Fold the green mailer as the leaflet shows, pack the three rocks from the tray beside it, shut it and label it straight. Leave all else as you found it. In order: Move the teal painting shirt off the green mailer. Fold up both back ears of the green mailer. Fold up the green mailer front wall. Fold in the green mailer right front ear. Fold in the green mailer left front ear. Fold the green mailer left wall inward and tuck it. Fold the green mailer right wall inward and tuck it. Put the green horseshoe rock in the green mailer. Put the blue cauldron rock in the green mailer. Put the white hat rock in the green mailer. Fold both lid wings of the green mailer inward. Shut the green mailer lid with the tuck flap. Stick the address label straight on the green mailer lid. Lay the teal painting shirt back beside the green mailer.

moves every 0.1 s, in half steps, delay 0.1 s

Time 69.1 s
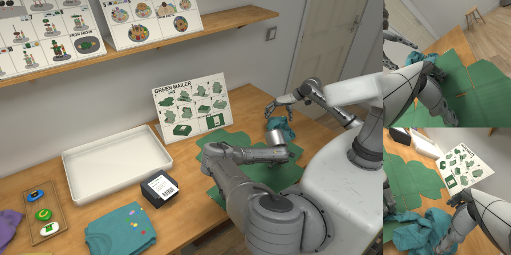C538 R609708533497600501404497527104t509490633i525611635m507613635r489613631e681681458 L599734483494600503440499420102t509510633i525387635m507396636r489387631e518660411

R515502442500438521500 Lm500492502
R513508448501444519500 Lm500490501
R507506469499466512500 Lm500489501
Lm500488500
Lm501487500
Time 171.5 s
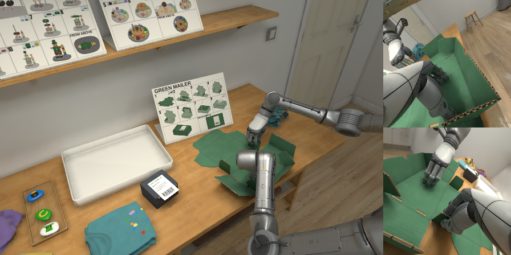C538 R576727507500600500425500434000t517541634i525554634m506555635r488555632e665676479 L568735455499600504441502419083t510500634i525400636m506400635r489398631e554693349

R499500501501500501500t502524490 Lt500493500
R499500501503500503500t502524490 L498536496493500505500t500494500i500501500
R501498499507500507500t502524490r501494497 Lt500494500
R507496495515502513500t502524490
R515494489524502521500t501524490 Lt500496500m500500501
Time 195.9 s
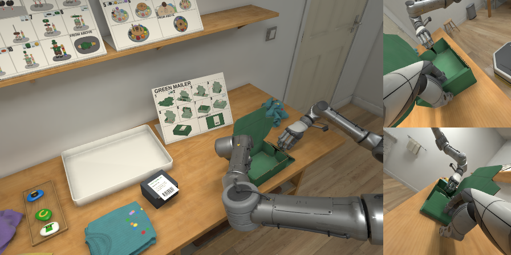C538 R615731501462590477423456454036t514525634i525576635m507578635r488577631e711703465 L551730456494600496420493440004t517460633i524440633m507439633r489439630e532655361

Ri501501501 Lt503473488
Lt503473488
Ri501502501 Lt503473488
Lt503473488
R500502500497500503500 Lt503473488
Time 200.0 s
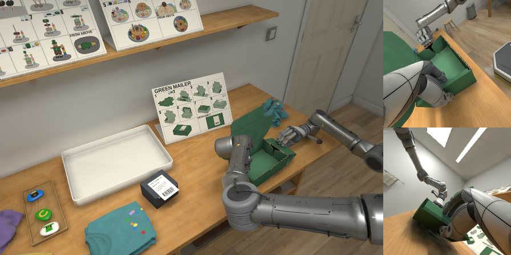C538 R607723495425548454459412474031t514525634i525572635m507574635r489569631e701707458 L550730456494600496420493440004t517461633i524441633m506440632r489439630e532655361

Rt499501500i500501500 Lt503472488
Rt499501500 Lt503472488
Lt503472488
Lt503472488
Lt503472488
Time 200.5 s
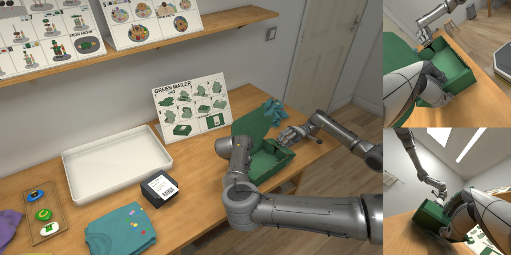C538 R607723495425548454459412474034t514523634i525573635m507574635r489569631e701707458 L550730456494600496420493440004t517461633i524441633m506440632r489439630e532655361

Ri500501500 Lt503472488
Lt503472488
R497496497t500501500m500501501r500501500 Lt503472488
R491492495t500500499i500504501m500504501r500506500 Lt503472488
R487490491500500497500t500499499i500506500m500506500r500510500 Lt503472488
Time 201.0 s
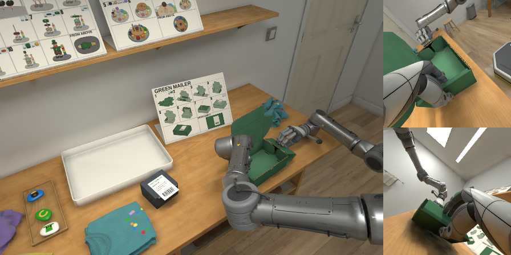C538 R607723495425548454459412474036t514523634i525574635m507575635r489570631e701708458 L550730456494600496420493440004t517461633i524441633m506440632r489439630e532655361

R482488487501500496500t500499500i500506500r500510500 Lt503472488
R479486484504500493500 Lt503472488
R478484483507500490500 Lt503472488
R482488487507500490500 Lt503472488
R491494492t501505499 Lt503472488
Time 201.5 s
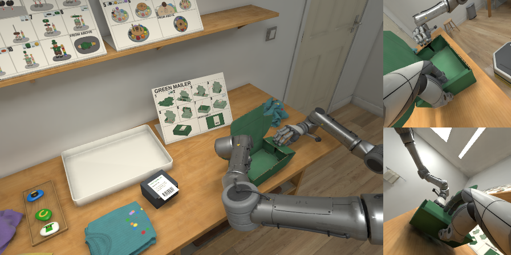C538 R602720492429555456454416471047t513517634i525580635m507581635r488581631e701708457 L550730456494600496420493440004t517461633i524441633m506440632r489439630e532655361

Lt503472488
Rt501506499 Lt503472488
Rt501505500r500499500 Lt503472488
Rt501508500i500497500m500499500r500495500 Lt503472488
R494500495504500496500t501516498i499493499m500496499 Lt503472488
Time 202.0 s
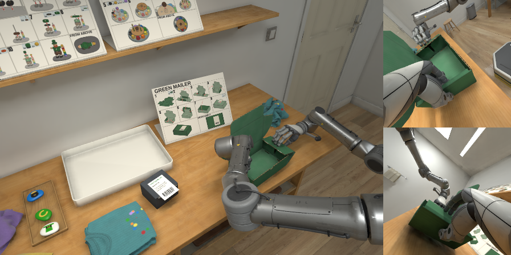C538 R602719492430556456452417471046t513518634i525581635m507581635r488581631e701708457 L550730456494600496420493440004t517461633i524441633m506440632r489439630e532655361

R482496487509500487500t502526494i499487497m500493498 Lt503472488
R474496481514500475500t503531492i499485497m500491498 Lt503472488
R469498477521500465500t503531492i499487497 Lt503472488
R468502476526500459500t502524494i499490498m499494498 Lt503472488
R468504476529498456500t501519496i499494499m499496499e484482523 Lt503472488
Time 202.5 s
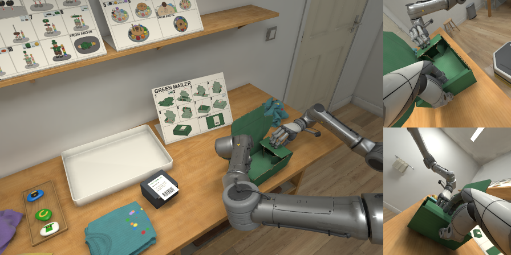C538 R598719489443574464437433461042t514520634i525577635m507580635r489576631e702707459 L551730456494600496420493440004t517461633i524441633m506440632r489439630e532655361

R471506479530498452500t501514498i500498500m499498500 Lt503472488
R477508484532500450500t501508498i500501500m500499500 Lt503472488
R481508491532502450500t500505499i500497500m500497500r500499500 Lt503472488
R484510497530504452500t500505499r500496500 Lt503472488
R486514501526504459500t500507500 Lt503473488
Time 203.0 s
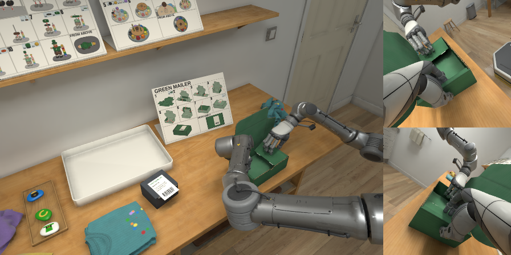C538 R593722486481597487417477449037t514524633i524576635m506577634r489576631e697701467 L551730456494600496420493440004t517460633i524440633m506440633r489439630e532655361

R490522502520502469500t500509499 Lt503473488
R494520500512500481500t501510499i500498500m500498501 Lt503473488
R499514499t501511498i500497499m500498500r500499500 Lt503473488
R500506497501500499500t501511498i500497499m500497500 Lt503473488
Rt500508499i500499500m500499500 Lt503473488
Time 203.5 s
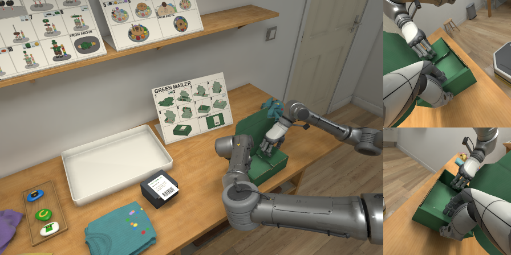C538 R593726487500600500414500448032t514525634i524572635m506575635r489572631e690696471 L551730456494600496420493440004t517460633i524440633m507439633r489439630e532655362

Rt500505499i500502500 Lt503473488
Rt500503500i500503501m500501500 Lt503473488
R499506499501500499500t501509499i500499500m500499500r500499500 Lt503473488
R499510501501498496500t501519496i500493499m500497499r500498500 Lt503473488
R500512503504498493500t502520495m500496499 Lt503473488
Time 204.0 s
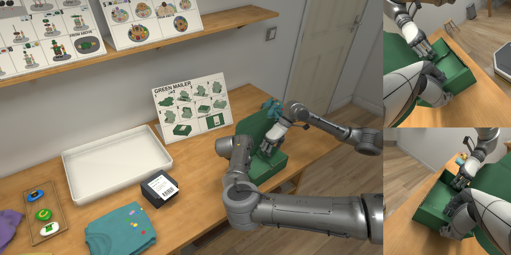C538 R593726487501600501414501448031t514525634i524572635m506574635r489572631e690696471 L551730456494600496420493440004t517460633i524440633m507439633r489439630e532655361

R500514500507496490500t502521495i499492498m500495499r500497499 Lt503473488
R499514499508496488500t501520495i499493498m500495499r500496499 Lt503473488
R497516497506496487500t501520495i499493498 Lt503473488
R498516496505496488500t501520494r500499500 Lt503473488
R498516496505494491500t501522493i500494498m500497499r500499500 Lt503473488
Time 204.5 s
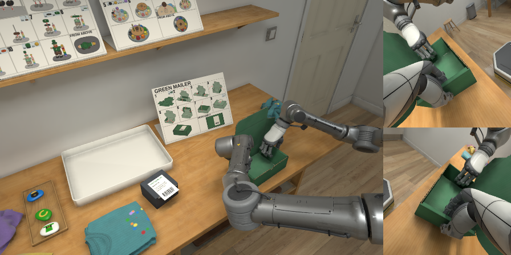C538 R593728488510599507417513446019t515531633i524565633m506568633r489567630e687694472 L551730456494600496420493440004t517460633i524440633m507439633r489439630e532655362

R498518496505494491500t501523493i500493499 Lt503473488
R501520496504494490500t501524492i499493498 Lt503473488
R503522497502496491500t502526492i499492498m500497500r500499500 Lt503473488
R503520497501496496500t503527490m500496499r500498500 Lt503473488
R504520498t503529490i499491497 Lt503473488
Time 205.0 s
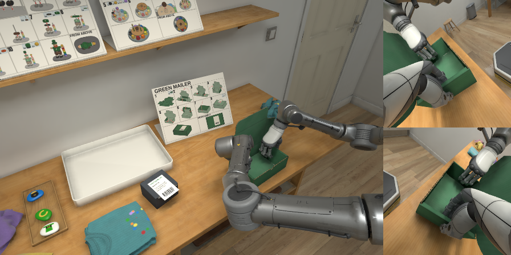C538 R593728488516598512420520444019t515530634i524564633m506567633r489566630e684692474 L551730456494600496420493440004t517460633i524440633m507439633r489438630e533655362

R506518500496498502500t503530489r500498500 Lt503473488
R507516501492498506500t503529489r500498500 Lt503473488
R507516501491498510500t503529489 Lt503473488
R507514501489500512500t503528490r500497499 Lt503473488
R507512501488500513500t503528490 Lt503473488
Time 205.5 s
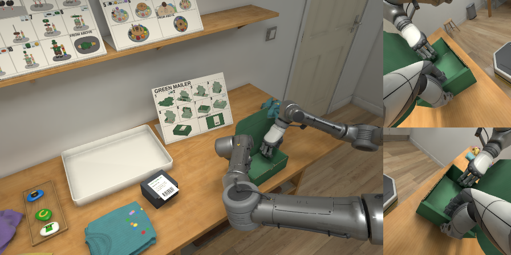C538 R594728488509599508420512442018t516532633i523565633m506567634r489566631e686693474 L551730456494600496420493440004t517460633i524440633m507439633r489438630e533655362

R507510501487500515500t503527490 Lt503473488
R506508500487500515500t502526490i499489496 Lt503473488
R506506500488500516500t502526491 Lt503473488
R506506500488500516500t502525491i499488496m500495498e512516487 Lt503473488
R506504500488500516500t502524491 Lt503473488
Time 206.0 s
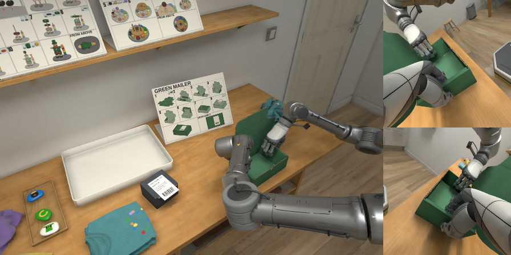C538 R594728489496600498419495441016t516534632i523566634m506568634r489567631e691696472 L551730456494600496420493440004t517460633i524440633m507439633r489438630e532655361

R503504500487500515500t502524491i499487495r500495498 Lt503473488
R503504500487500515500t502523492 Lt503473488
R504502498488500516500t501523492 Lt503473488
R504502498491500513500t501523492 Lt503473488
R501502499493500507500t501522492 Lt503473488
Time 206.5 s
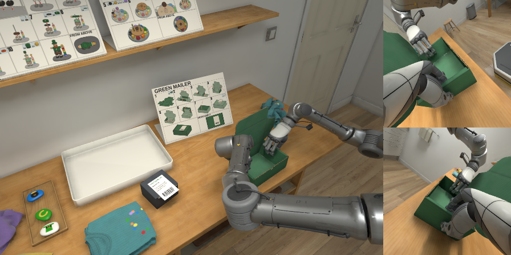C538 R595727489483598488421479442015t516535632i523566634m507567634r489567631e695698470 L551730456494600496420493440004t517460633i524440633m507439633r489438630e532655361

Rt501522492 Lt503473488
Rt501522492 Lt503473488
Rt501522492 Lt503473488
R500502497496500504500t501522492 Lt503473488
R501502499493500510500t501522492 Lt503473488
R503500500489502515500t501522492 Lt503473488
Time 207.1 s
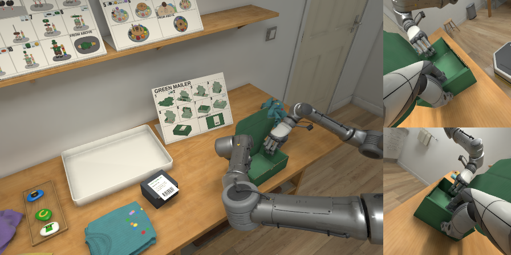C538 R595727489479597485422474443015t516536632i523566634m507567634r489567631e696699469 L551730456494600496420493440004t517460633i524440633m507439633r489438630e532655361

R503498500488502516500t501522492i499487495 Lt503473488
R503498500488500516500t501522492 Lt503473488
R503498500489500515500t501522492 Lt503473488
R501498499491500510500t500521493 Lt503473488
R501498499493500507500t500521493 Lt503473488
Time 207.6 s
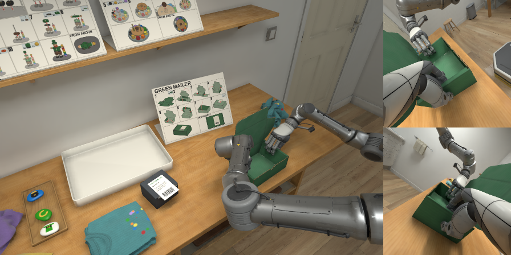C538 R595727489468592477426460446014t516536632i523566634m507567634r488567631e698701467 L551730456494600496420493440004t517460633i524440633m507439633r489438630e532655361

Rt500521493 Lt503473488
Rt500521493 Lt503473488
Rt500521493 Lt503473488
R497500497501502499500t500512496i500492497m500497499r500497499 Lt503473488
R494500495507502490500t500501500i500499500m500499500r500499500 Lt503473488
R493502493513500482500t500499500i500501500m500501500r500501500 Lt503473488
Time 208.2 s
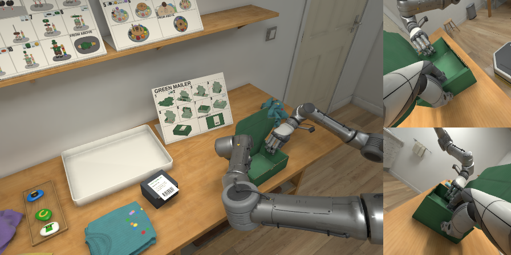C538 R595727489467591476426459446015t516536632i523566634m507567634r488567631e698701467 L551730456494600496420493440004t517460633i524440633m507439633r489438630e532655361

R493506493517500478500 Lt503473488
R493510493517500475500t500501499i500502500m500502500r500502500 Lt503473488
R493512493519500474500t500501499m500501500 Lt503473488
R493514493520500472500m500501500r500501500 Lt503473488
R493512493520502472500t501503500 Lt503473488
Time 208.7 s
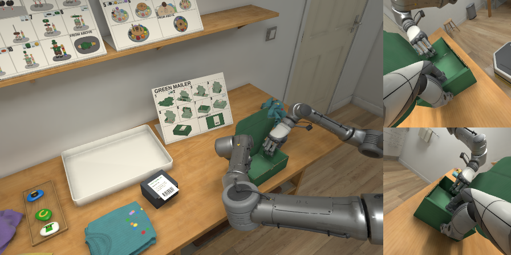C538 R594728488486598490420483442022t515531633i524569634m507569634r488569631e694698470 L551730456494600496420493440004t517460633i524440633m507439633r489438630e532655361

R494512495520504472500t501505500 Lt503473488
R493514496520504472500t500500501i501503501m500502501r500502500 Lt503473488
R494514497516504477500t500505500i501500501m500501501r500498500 Lt503473488
R499508499509502487500t500506499i501499500 Lt503473488
Rm500498500r500499500 Lt503473488
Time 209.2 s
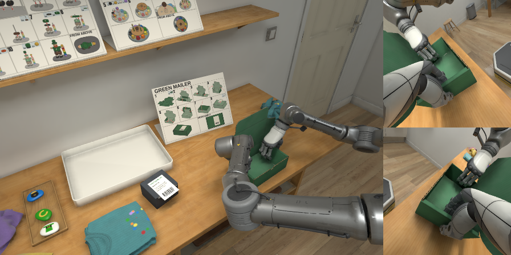C538 R593731488510599507418512444027t515528634i524571635m507571635r488570631e687694473 L551730456494600496420493440004t517460633i524440633m507439633r489438630e532655361

Rt501505499r500499500 Lt503473488
Rt500503499i499500500m500499500 Lt503473488
R500502500501500499500t501509498i499497499m500498499 Lt503473488
R499506499505498491500t502519495i499491498m500495499r500497499 Lt503473488
R500506497508498488500t503530490i499485496m499492498r500496499 Lt503473488
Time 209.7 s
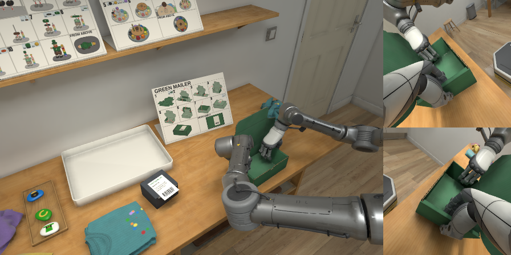C538 R593731488512599509419515444024t515529634i524569635m507570635r488569631e687694473 L551730456494600496420493440004t517460633i524440633m507439633r489438630e532655361

R501506499504498493500t504531489i499486496 Lt503473488
R503506500500498497500t504532488i499486495m500492497 Lt503473488
R504504501500498497500t504532488m500492498 Lt503473488
R504504501500498500500t504532488 Lt503473488
R504502501497498503500t504531488r500497499 Lt503473488
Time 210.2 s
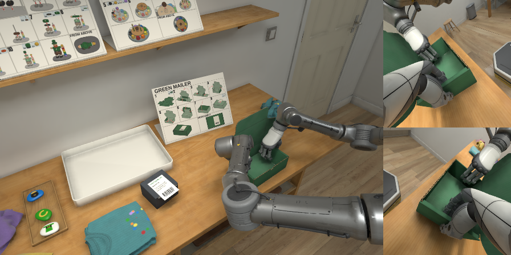C538 R593731488516598512420520443022t515530634i525567634m507569635r488567631e685693474 L551730456494600496420493440004t517460633i524440633m507439633r489438630e532655361

R504502501495500506500t504531488 Lt503473488
R504500501492500509500t504531488 Lt503473488
R507498501489500512500t504530489i498486495 Lt503473488
R506496503489500515500t504530489e514512491 Lt503473488
R504494501488500516500t503528489 Lt503473488
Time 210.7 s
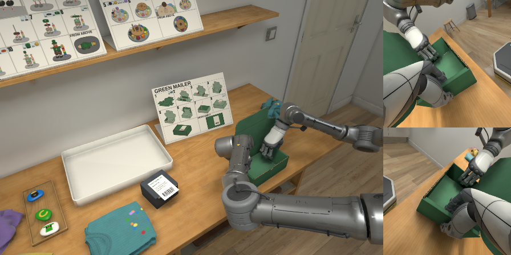C538 R594731488507600505419509442018t516533633i525567634m507568635r488567631e688694473 L551730456494600496420493440004t517460633i524440633m507439633r489438630e532655361

R503494500488498516500t503527490i498486495m500493497 Lt503473488
R501494501489500515500t503526490r501496499 Lt503473488
R501494501488500516500t503526490 Lt503473488
R503494500488500516500t503526490i499486495 Lt503473488
R503494500488500516500t502526490r500496499 Lt503473488
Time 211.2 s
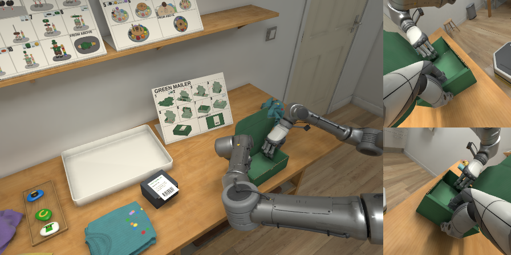C538 R595730488493600495420492441016t516535633i524566634m507567635r489567631e692697471 L551730456494600496420493440004t517460633i524440633m507439633r489438630e532655361

R503494500488500516500t502525490 Lt503473488
R501494501488500516500t502525490 Lt503473488
R501496501489500515500t502524491r500495498 Lt503473488
Rt502524491r500494498 Lt503473488
Rt502523491 Lt503473488
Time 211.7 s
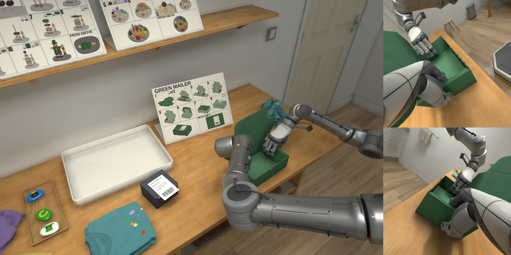C538 R595729489481597486422477442014t516536632i524566634m507567635r489567631e696699469 L550730456494600496420493440004t517460633i524440633m507439633r489438630e532655361

Rt502523491 Lt503473488
Rt502523491 Lt503473488
R499494499497502503500t502523491 Lt503473488
R500490500493502510500t502523491 Lt503473488
R503488500489500515500t502523491 Lt503473488
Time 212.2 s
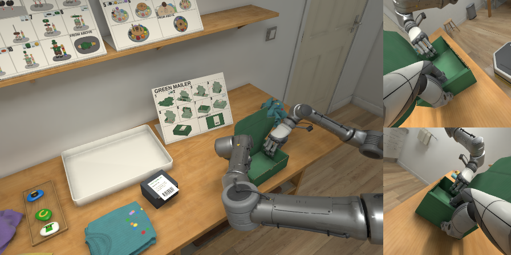C538 R595729489480597485422475443013t516536632i524566634m507567635r489566632e696699469 L550730456494600496420493440004t517460633i524440633m507439633r489438630e532655361

R503490500487500518500t501523491 Lt503473488
R501494501488500516500t501522491 Lt503473488
R501494501489500515500t501521492i498486494r500494498 Lt503473488
R500494500492500512500t501520492 Lt503472488
R499496499493502507500t500519493m499494497r500493498 Lt503472488
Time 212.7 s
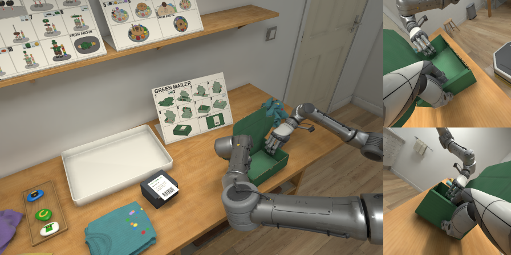C538 R595727489468592477426460446010t517539631i524565634m507566635r489567632e698701467 L550730456494600496420493440004t517460633i524441633m506440632r489439630e532655361

Rt500519493 Lt503472488
Rt500519493i499487495 Lt503472488
Rt500519493i499488495m500496498 Lt503472488
R497498497500500500500t500515495i499491497m500497499r500496499 Lt503472488
R496500496505500494500t500506499i499497499m500499500r500499500 Lt503472488
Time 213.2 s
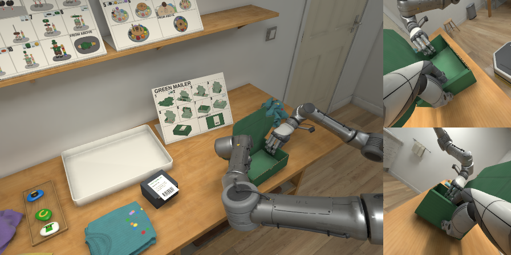C538 R595727489467591475426458447009t517539631i524563634m506565634r489565632e698701467 L550730456494600496420493440004t517460633i524441633m506440632r489439630e532655361

R494500495511500488500t500499500i500501500m500501500r500501500 Lt503472488
R493502493515500481500i500501500 Lt503472488
R491504492517500475500t500501499i500502500m500502500r500502500 Lt503472488
R491506492519500474500i500502500m500502500r500502500 Lt503472488
R491506495521500473500t500502499i500503500m500503500r500503500 Lt503472488
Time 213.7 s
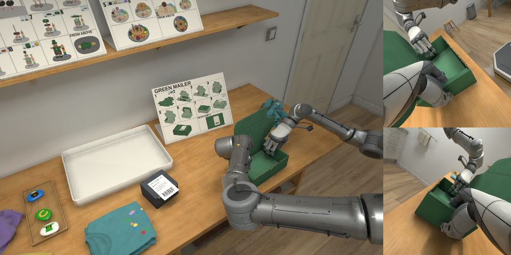C538 R595728488482597486421477443016t516533632i524565634m506566634r489566632e696699469 L551730456494600496420493440004t517460633i524441633m506440632r489439630e532655361

R491508495521502473500t501503498i500502500 Lt503472488
R490506493520502472500t501504498 Lt503472488
R491508492520504472500t501505498 Lt503473488
R491508495519504474500t501507498 Lt503473488
R493504496512502484500 Lt503473488
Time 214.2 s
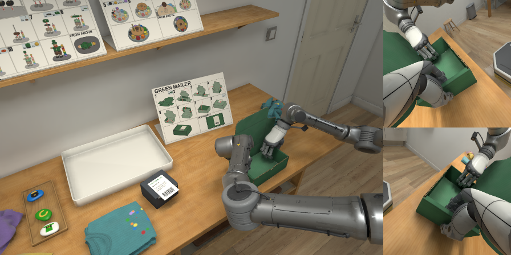C538 R594731488506600504418507443020t516531632i524567634m506569634r489569632e690695472 L551730456494600496420493440004t517460633i524440633m507439633r489438630e532655361

Rt502509498 Lt503473488
Rt502510498 Lt503473488
Rt502511497 Lt503473488
R497498497501500499500t500499502i501504502m500501502r500498500 Lt503473488
R497502497505500494500t499496502i501501502m500498502r500494500 Lt503473488
R496504496508498488500t499496502i501499501m500497501 Lt503473488
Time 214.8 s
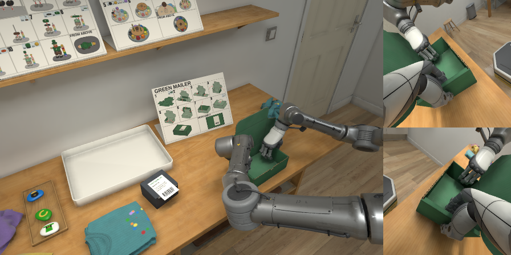C538 R594731488511599508418514444020t516531632i524567634m506569634r489569632e687694473 L551730456494600496420493440004t517460633i524440633m507439633r489438630e532655361

R499502499507498490500i500495500m500494500r500494500 Lt503473488
R501500499503498497500t500499500i500494500m500494500r500494500 Lt503473488
R503500500500498500500i500495500m500494500r500494500 Lt503473488
R501498501500498500500i500495500m500494500r500494499 Lt503473488
R501498501497498503500i500494500m500494500 Lt503473488
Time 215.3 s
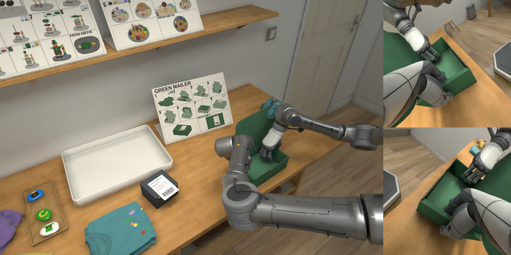C538 R594732488517598512420521443019t515527634i525563636m506562636r489559632e685692474 L551730456494600496420493440004t517460633i524440633m507439633r489438630e532655361

R501496501496498507500i500495500m500495500 Lt503473488
R504496501493500510500i500494499r499500500 Lt503473488
R506496503491500513500t501509499i499497498m500498498r500499500 Lt503473488
R506496503489500515500t502519495i498493496m500495496r500498499 Lt503473488
R504494504488500516500t503528491i497488494m499492495r500496498 Lt503473488
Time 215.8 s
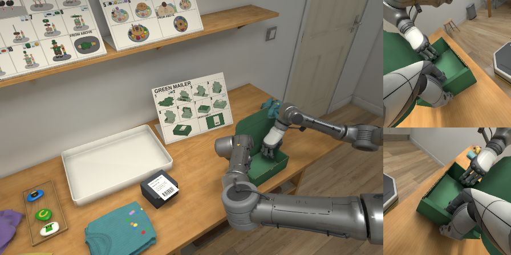C538 R594731488510599507420513442012t515528634i525556635m507557636r489556631e688693473 L551730456494600496420493440004t517460633i524440633m507439633r489438630e532655361

R506494503488500516500t503529490i497486494m499491495r500495498e512512489 Lt503473488
R506494503488500516500t503528490i497485493m499489495 Lt503473488
R503492500488500516500t502526491i498486494r500495498 Lt503473488
R501494501489500515500t502526490i499485493r500494497 Lt503473488
R503494503489500515500t501526490m499490495 Lt503473488
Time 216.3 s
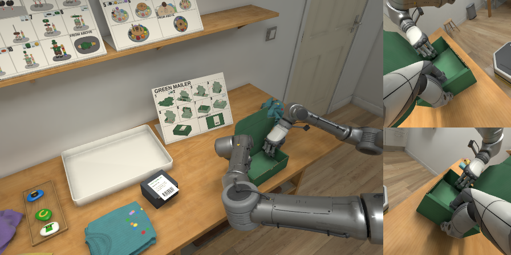C538 R595730488496600497420495441004t516535633i522554634m506555635r489555631e692696471 L551730456494600496420493440004t517460633i524440633m507439633r489438630e532655361

R504496501488502516500t501526490i497486493 Lt503473488
R504496501488502516500t501526491 Lt503473488
R504496501489500515500t501526491 Lt503473488
R503496500493500510500t501526490i493487494 Lt503473488
R503498500496500504500t501526490 Lt503473488
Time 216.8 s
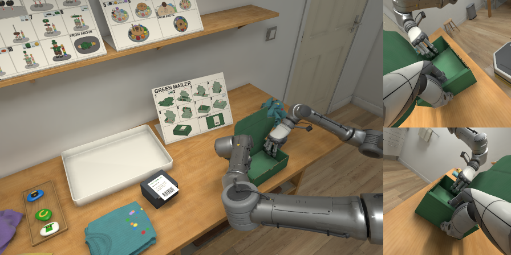C538 R595729488482598487421478443003t516534633i529554634m505554635r488555631e696699469 L551730456494600496420493440004t517460633i524440633m507439633r489438630e532655361

Rt501526490i494486493r501493497 Lt503473488
Rt501526490i497485492 Lt503473488
Rt500525490 Lt503473488
R497500500508500491500t500526491r500492496 Lt503473488
R493500502515500481500t500526490i492486493 Lt503473488
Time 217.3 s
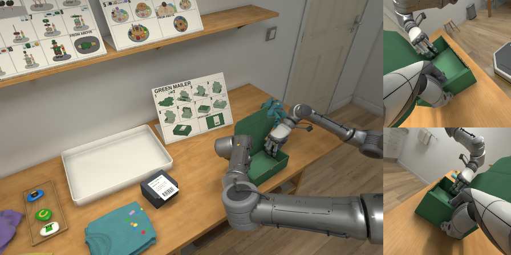C538 R595729488481597486421476443003t516534633i529554634m505554636r489555632e696699469 L551730456494600496420493440004t517460633i524440633m507439633r489438630e532655361

R494502500517500475500t500526490 Lt503473488
R494508497519500476500t500526490 Lt503473488
R494512497516500479500t500526490r500493497 Lt503473488
R494510497515500481500t500527490r500494497 Lt503473488
Rt500527490 Lt503473488
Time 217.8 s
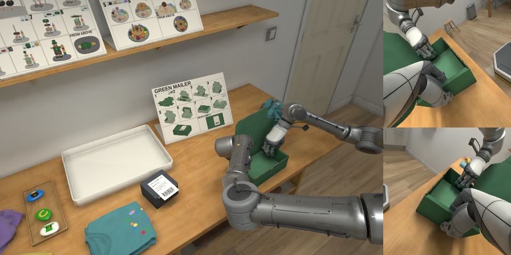C538 R594731489500600500419500441004t516533633i519553633m505554635r489554631e691695472 L551730456494600496420493440004t517459633i524440634m507439633r489438630e532655362

R500504500504502496500t499528490m501492496 Lt503473488
Rt499528489r500496498 Lt503473489
Rt499528489 Lt503474489
Rt499529489m499493496 Lt503474489
R499506499504500496500t498529489 Lt503474488i498513495
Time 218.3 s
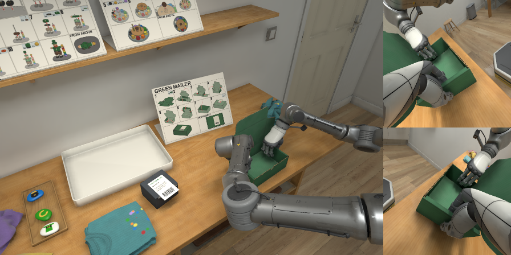C538 R594731489506600504419507441004t516533633i519552633m507553635r488553630e689694473 L551730456494600496420493440004t517459633i524440634m507439633r489438630e533655362

R499510499508500488500t498529489 Lt503474489
R497512497511500485500t498529489 Lt503474489
R497514497511500485500t497529489 Lt503474489
R499512499507502490500t497529489 Lt503474489
R500512500t497530488m500494497r500498499 Lt503474489
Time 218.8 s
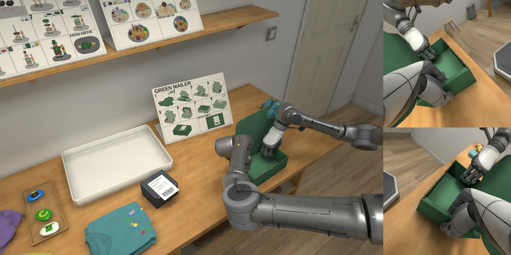C538 R594732489514598511421518442004t516532634i519551633m506552634r488552630e685692474 L551730456494600496420493440004t517459633i524439634m507439633r489438630e533655362

Rt497530488 Lt503474489
Rt496530488m500495498 Lt503474489
R501508501t496531488 L500514494t503474489
R506494503496498504500t496531488 L501500499t502474489
R506478503491496510500t496531488 L503484503499498499500t502474488
R502472491492488509500t495530488 L508476483500490500500t502474488i498514494
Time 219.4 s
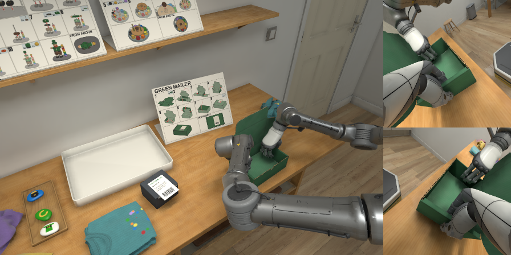C538 R594732489516598512421520442004t515532633i519551633m506552634r488552630e685692474 L551730456494600496420493440004t517459633i524439634m507438633r489438630e532655362

R496474475496482504500t495530488 L515474454501482501500t502474488
R494482473500486500500t495530488i502488494m500494497 L513484453501486501500t502474488
R496492486500494500500t494530488 Lt502474488
R499500499500498500500t494530488i502487494 L501500499499498499500t502474488
Rt494530488 Lt502474488
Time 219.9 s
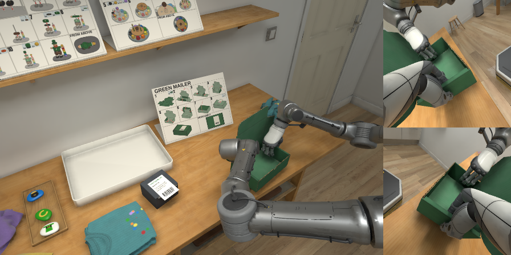C538 R593727485510599510426514434004t516532633i519552633m506553634r488552630e685691475 L553725450494600496426493433004t517459633i524439634m507438633r489438630e529652353

Rt493530488i501490495 Lt502474489
Rt493530488i499497499 Lt502474489 B500503498
Rt493530488 Lt502474488 B501509494
R501498496t493530488i499495498 Lt502474488 B502517490
Rt493529488i498493497 Lt502474488 B503524486
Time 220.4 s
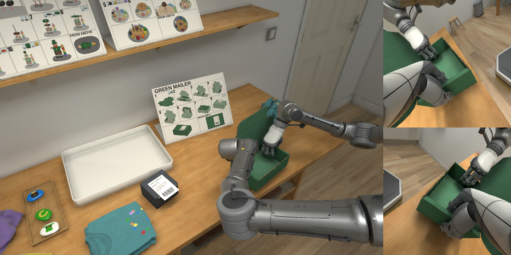C538 R593727486510599509426514434004t516533633i525553634m507553635r488553630e685691474 L552726450495600495426493433004t517459633i524439634m507438633r489438630e528652353

Rt493529489 Lt502474488 B504531481
Rt493529489 Lt502474488 B505538477
Rt493529489 Lt502474488 B505544473
Rt492529489i499492497 Lt502474488 B506549470
Rt492529488 Lt502474488 B507555466
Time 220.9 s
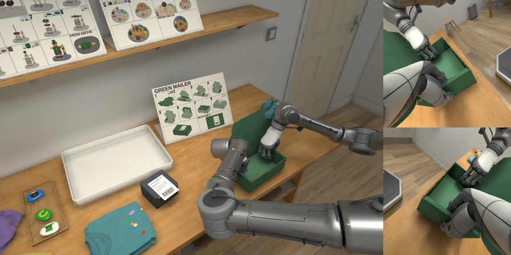C538 R588727482511599508422514439004t516533633i524553634m507553635r488553630e679691464 L545726449494600495421493439004t517459633i524439634m507438633r489438630e514652354

Rt492529488 Lt502474488 B508560464
Rt492529488i498494497 Lt502474488m499506497 B509564461
Rt492529488 Lt502474488 B509567459
Rt492529488 L501498498t502474488 B510570457
Rt492529489i499492497 Lt502474488m500505498 B510572456
